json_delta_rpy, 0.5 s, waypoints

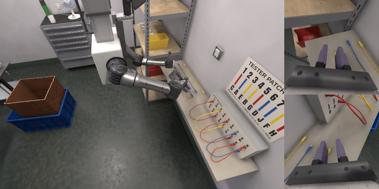R 602 -182 110, 54 -70 -47, -79 -61 0, 25. L 592 241 110, 41 78 -47, 89 -46 0, 24. Base. Camera 66 -865 1004, 12 63 -77, 98 -21 -3

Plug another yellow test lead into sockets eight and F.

{"right": {"position": {"x": 32.0, "y": 7.0, "z": -56.6}, "rotation": {"roll": -0.1, "pitch": 0.1, "yaw": -14.6}}, "left": {"position": {"x": 41.7, "y": 1.7, "z": -56.5}, "rotation": {"roll": 0.1, "pitch": -0.3, "yaw": 10.8}}, "base": {"forward": -0.1, "left": 0.2, "turn_left": 0.0}}
